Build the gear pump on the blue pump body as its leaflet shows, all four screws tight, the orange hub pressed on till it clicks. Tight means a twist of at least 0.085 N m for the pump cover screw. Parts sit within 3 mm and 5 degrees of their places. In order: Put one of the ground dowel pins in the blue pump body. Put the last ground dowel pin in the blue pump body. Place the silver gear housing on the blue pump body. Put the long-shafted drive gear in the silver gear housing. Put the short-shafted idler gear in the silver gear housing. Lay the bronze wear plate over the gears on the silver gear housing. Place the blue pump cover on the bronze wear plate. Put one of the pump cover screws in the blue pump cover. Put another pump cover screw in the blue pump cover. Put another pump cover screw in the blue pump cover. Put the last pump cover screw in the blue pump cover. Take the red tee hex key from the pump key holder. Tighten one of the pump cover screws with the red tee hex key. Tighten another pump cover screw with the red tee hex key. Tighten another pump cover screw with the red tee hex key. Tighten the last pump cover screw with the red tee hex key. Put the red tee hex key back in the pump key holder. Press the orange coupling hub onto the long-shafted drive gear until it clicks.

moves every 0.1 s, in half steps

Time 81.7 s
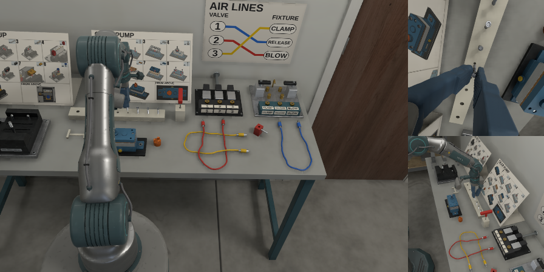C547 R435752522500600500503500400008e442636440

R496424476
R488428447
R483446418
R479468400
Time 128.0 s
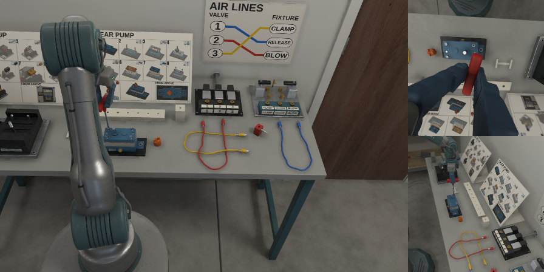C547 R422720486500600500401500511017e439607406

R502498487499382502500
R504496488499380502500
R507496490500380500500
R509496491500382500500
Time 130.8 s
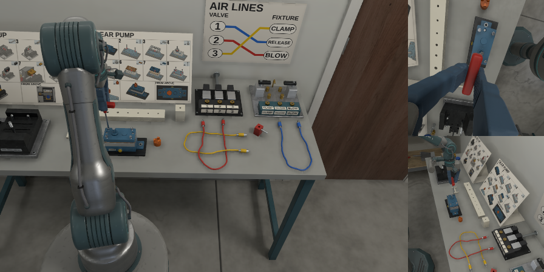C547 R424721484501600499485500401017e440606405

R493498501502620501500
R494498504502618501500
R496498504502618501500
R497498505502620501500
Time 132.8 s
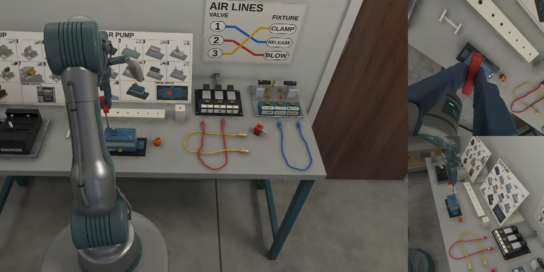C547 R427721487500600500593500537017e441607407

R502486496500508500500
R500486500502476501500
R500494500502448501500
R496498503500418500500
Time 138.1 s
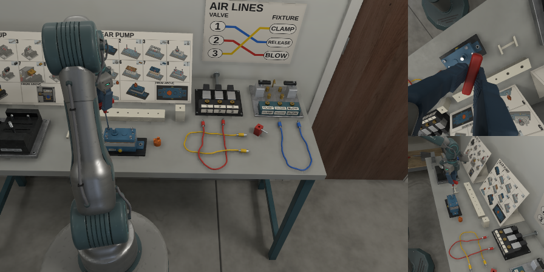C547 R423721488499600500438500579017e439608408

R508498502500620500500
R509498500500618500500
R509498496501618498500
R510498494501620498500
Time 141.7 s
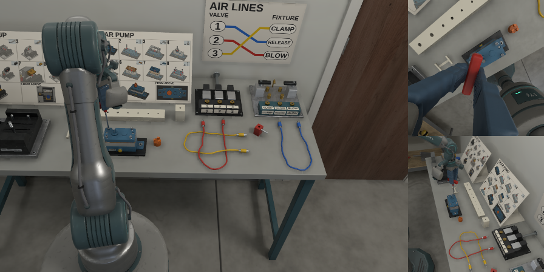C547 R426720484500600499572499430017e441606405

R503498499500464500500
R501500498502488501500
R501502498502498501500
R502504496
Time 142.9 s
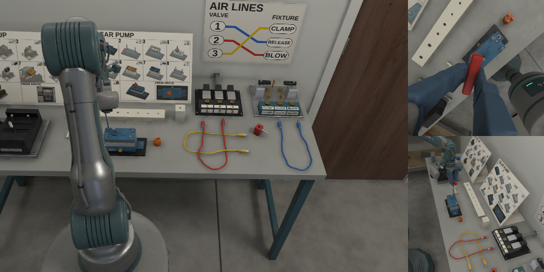C547 R425721484501600499539499408017e440606405

R493496496502620501500
R492496498501620503500
R493496501499620502500
R494496504502618501500
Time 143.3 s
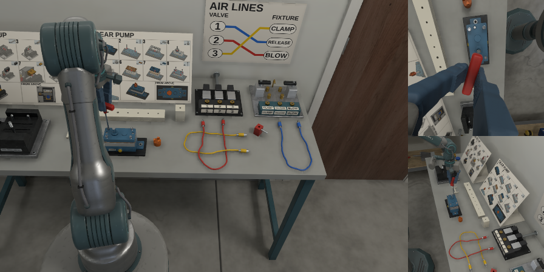C547 R423721484500600499453499412017e440606405

R494498504502618501500
R496498504502620501500
R497498505502620501500
R501498507502618501500
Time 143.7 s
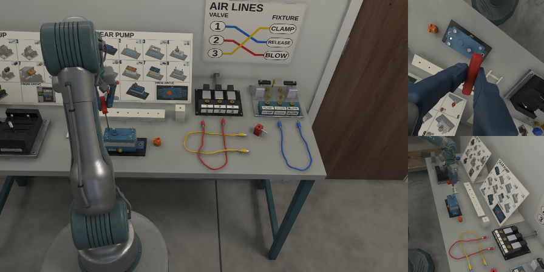C547 R422721485500600499405500470017e439607406

R501498507502618501500
R504498506502618501500
R506498505502618501500
R507498504502620501500
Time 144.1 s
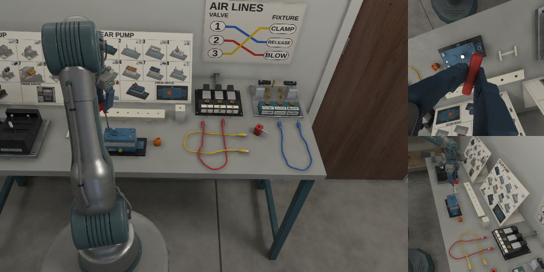C547 R423721487499600500422500563017e439608407

R507498504500620500500
R508498502500620500500
R509498500500620500500
R511498496502618501500
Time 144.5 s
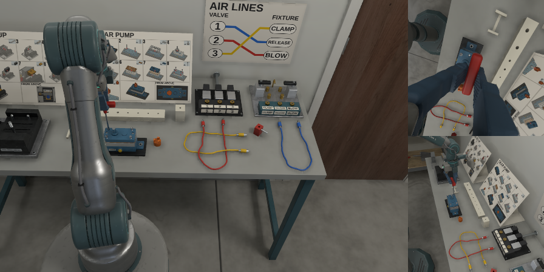C547 R424721488500600500501500600017e440608408

R509498496500618500500
R508498493500620500500
R506498492500616500500
R504498491500594500500
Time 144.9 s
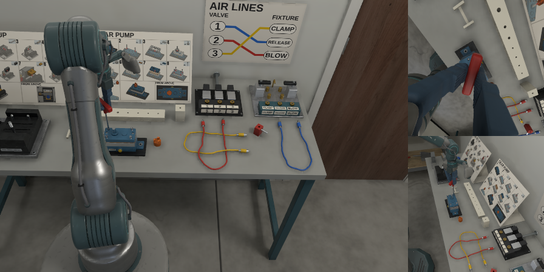C547 R426721487500600501577500564017e441607407

R503496495500568500500
R502492496500536500500
R501486498500508500500
R500486500502478501500
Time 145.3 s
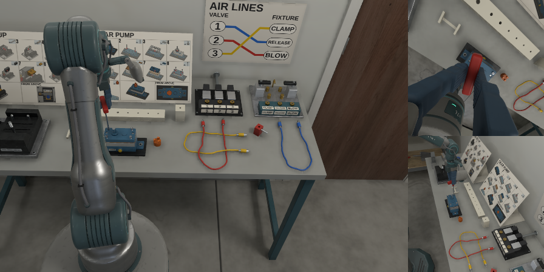C547 R426721487501600500593500537017e441607406

R500494500502450501500
R497498501500418500500
R495498502500394500500
R494498504500384500500
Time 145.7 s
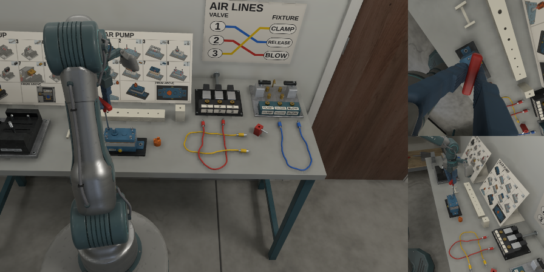C547 R426720488500600500559500581017e440607407

R493496501499382502500
R492496498499382502500
R493496496501382503500
R494498495502382501500
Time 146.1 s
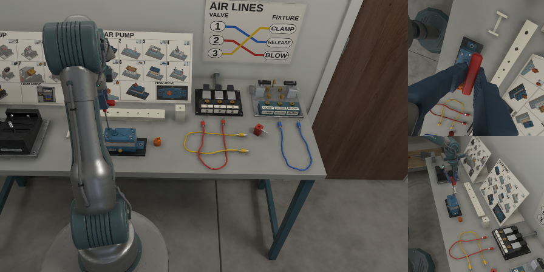C547 R424720488500600500475500597017e440608407

R493496492502382501500
R494496490499382502500
R496496489499380502500
R498498490499380502500
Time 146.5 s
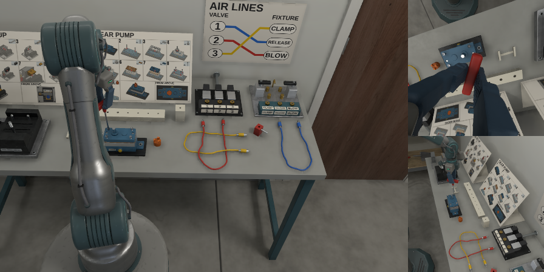C547 R422720487500600500415499552017e439607406

R501498489500382500500
R504498488500382500500
R504496487500380500500
R505496489500380500500
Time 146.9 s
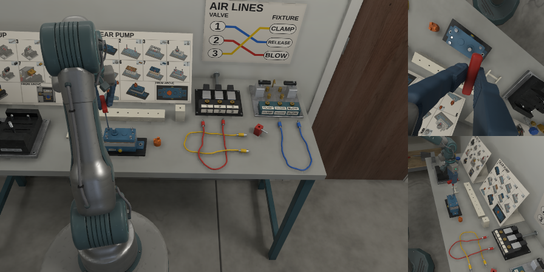C547 R422720485499600500410500457017e440606405

R507496490500382500500
R510498494498382499500
R510498494498380499500
R511498496500380500500
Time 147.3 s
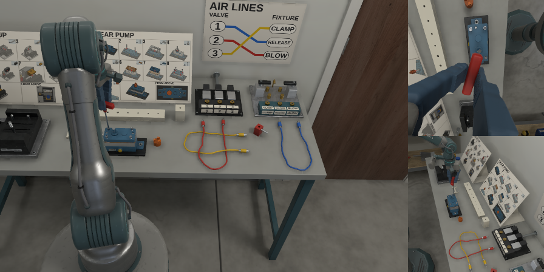C547 R424720484500600499477499403017e440606405

R511496496500382500500
R512496499500382500500
R508496502500384500500
R508498502500404500500
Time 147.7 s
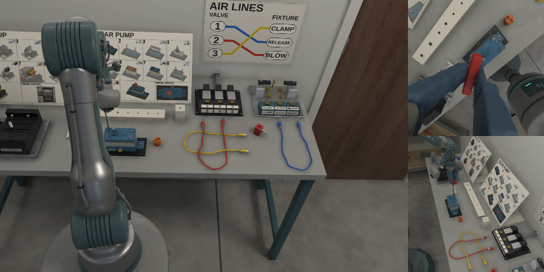C547 R426720484500600499560499420017e441606405

R506498501500432500500
R503498499502464501500
R501500498
R502502496500498500500
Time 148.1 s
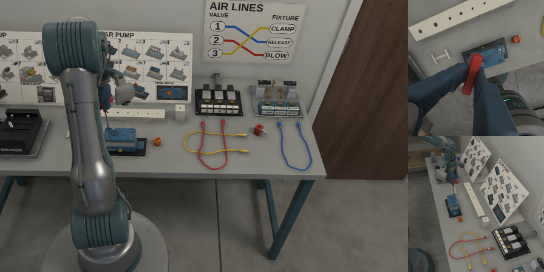C547 R426720485500600500582500443017e441606405

R502504496500498500500
R501502498
hold
hold
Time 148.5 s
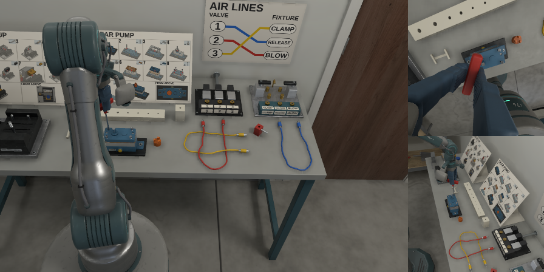C547 R426721485501600500583499444017e441606405

R500498496500524500500
R498498495500552500500
R496498494502582501500
R495498493502602501500
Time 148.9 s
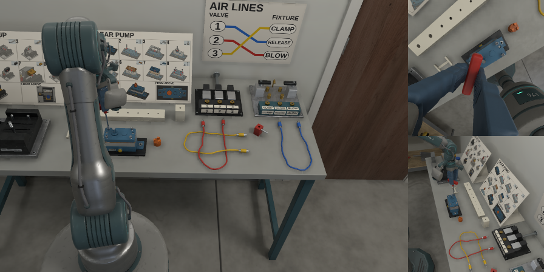C547 R426722484501600500558499418017e440606405

R494498495501612503500
R492498498499616502500
R491498500499618502500
R491498500502616501500
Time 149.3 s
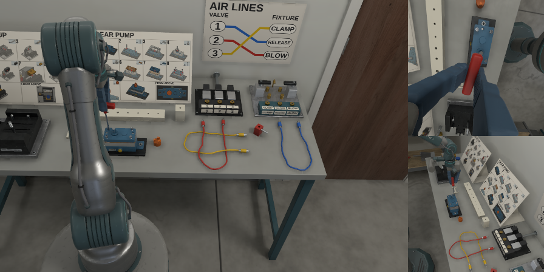C547 R424722484501600499477499403017e440607406

R493498501502616501500
R495498502502616501500
R497498505501616503500
R497498505502616501500
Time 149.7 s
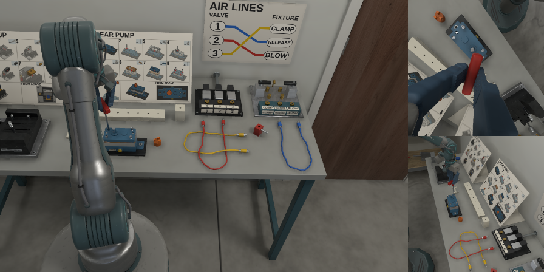C547 R422722485500600499411500454017e439607406

R499498506502616501500
R501498507502616501500
R504498506502616501500
R504498504502616501500
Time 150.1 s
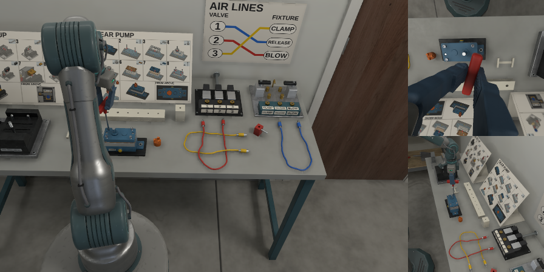C547 R422722487499600499408500538017e439608407

R507498504502616501500
R507498504500616500500
R508498502500616500500
R509498500500616500500
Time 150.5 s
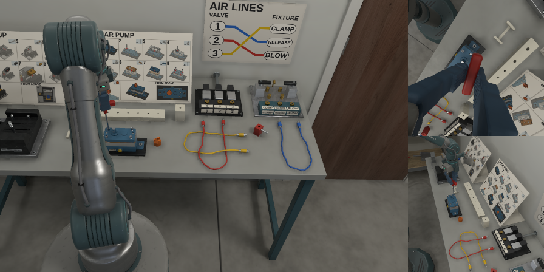C547 R424722488499600500469500595017e440608408

R508498497500616500500
R509498496500616500500
R508498493500616500500
R508498493500614500500
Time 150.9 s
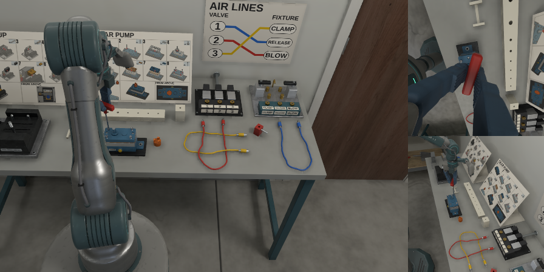C547 R426722488500600501552500585017e440608407

R505498494500594500500
R503498495500568500500
R502498496500536500500
R502498496499514502500
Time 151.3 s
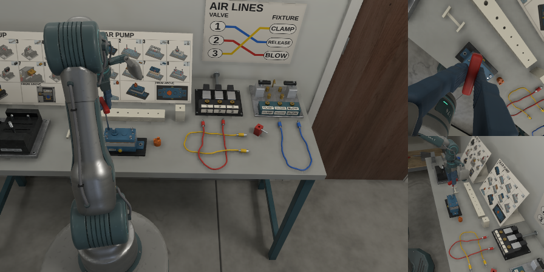C547 R426722487500600500587499549017e440607407

hold
hold
R499490497500494500500
R498484499500484500500
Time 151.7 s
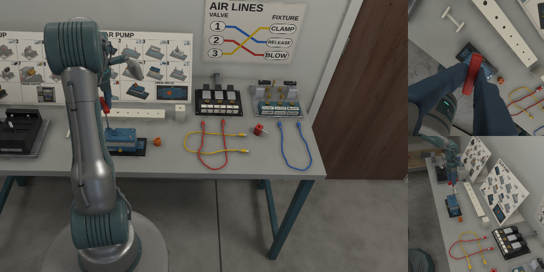C547 R426722487500600500588500548017e441607407

R500478500499466502500
R500478500501446503500
R502480501502420501500
R500476500500398500500
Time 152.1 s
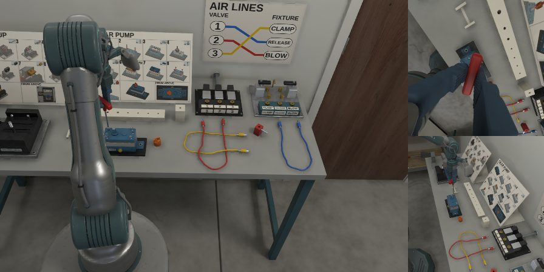C547 R426718487500600500568500573017e441607406

R504474497500388500500
R508476493500388500500
R513482488501388503500
R516490486499386502500
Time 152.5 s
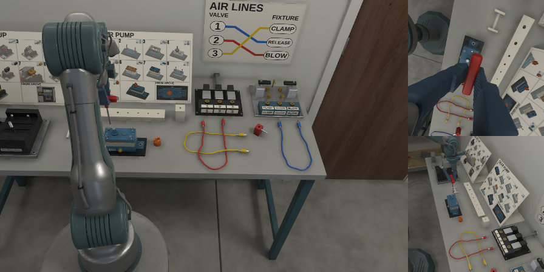C547 R427714487500600500482500598017e442605403

R520494483500386500500
R522496482500386500500
R524496479499386502500
R528498476499386502500
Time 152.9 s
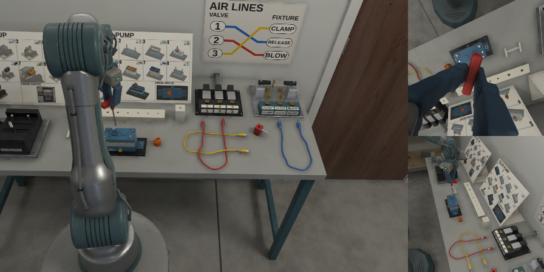C547 R431713483500600500414500552017e443604400

R530496477500384500500
R530496475500384500500
R532498476498386499500
R534498477498386499500
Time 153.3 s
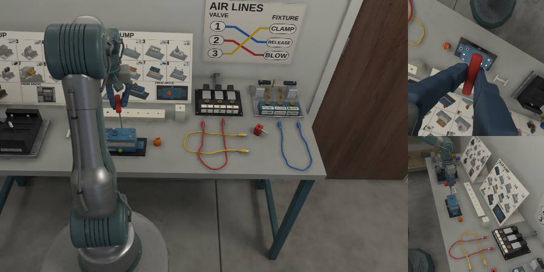C547 R438713479500600500405499469017e446602396

R531498478500386500500
R530502479500386500500
R529506483500384500500
R525512486500384500500
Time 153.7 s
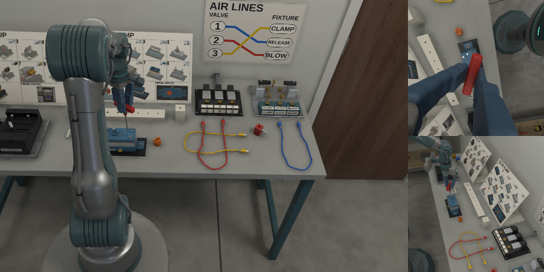C547 R444714475499600500461500408017e448601393

R521516490500386500500
R516518495500390500500
R511514496501408498500
R507508499501434498500
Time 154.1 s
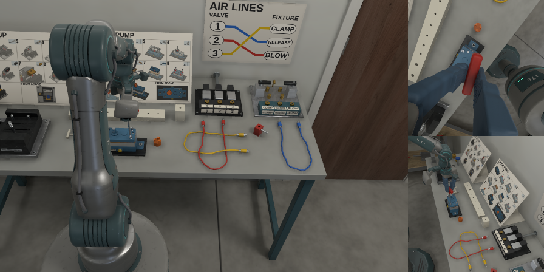C547 R447718474500600499537500407017e449601395

R504502497500466500500
R501500498500488500500
hold
hold
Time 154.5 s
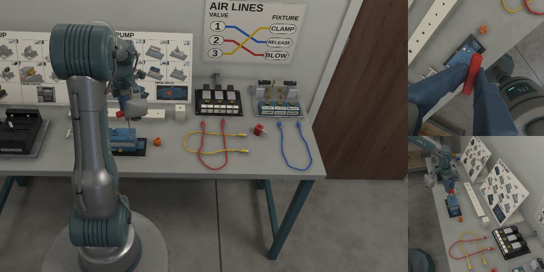C547 R448719474500600500551499414017e449602395

R502500496
R502502496
R501506498
R499506497500498500500
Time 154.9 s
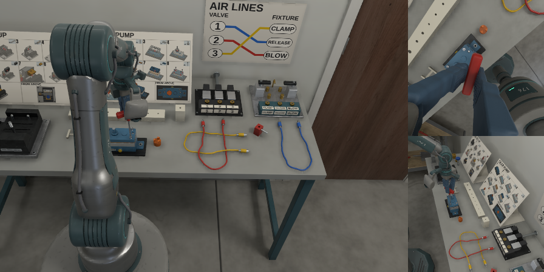C547 R448720474500600500551500414017e449602396

hold
hold
hold
R499498497500524500500
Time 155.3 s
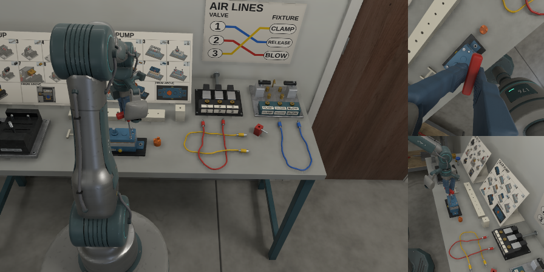C547 R448721474501600500552500415017e449602396

R497498496500552500500
R496498496500580500500
R493498496499600502500
R492498498500610500500
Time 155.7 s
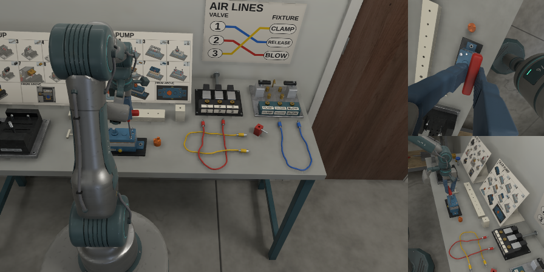C547 R447721474501600500500500400017e448602396

R492498498500612500500
R493498501502614501500
R495498502502614501500
R496498504499614502500
